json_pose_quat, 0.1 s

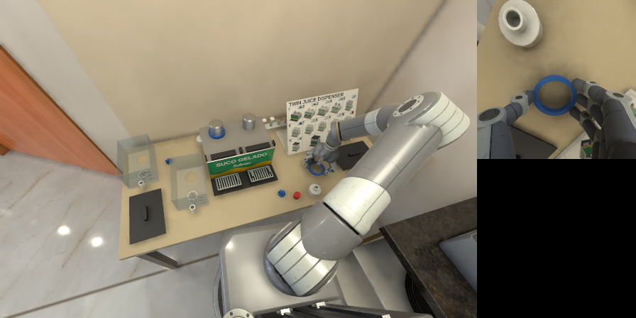R 504 -349 41, 2 1 -100, 77 64 2, 78, tips 0 -55 176, 30 37 178, 0 47 178, -30 38 178. Base. Camera 11 145 920, 56 -8 -82, -15 -99 0
{"arm": {"position": [0.504, -0.349, 0.041], "rotation": [0.005, 0.423, 0.906, 0.009], "gripper": 0.078, "thumb": [0.000, -0.055, 0.176], "index": [0.030, 0.037, 0.178], "middle": [0.000, 0.047, 0.178], "ring": [-0.030, 0.038, 0.178]}, "base": [0.000, 0.000, 0.000]}

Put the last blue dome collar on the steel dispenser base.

{"arm": {"position": [0.513, -0.337, 0.080], "rotation": [0.005, 0.431, 0.902, 0.009], "gripper": 0.064, "thumb": [0.000, -0.042, 0.175], "index": [0.030, 0.030, 0.177], "middle": [0.000, 0.041, 0.178], "ring": [-0.030, 0.031, 0.177]}}
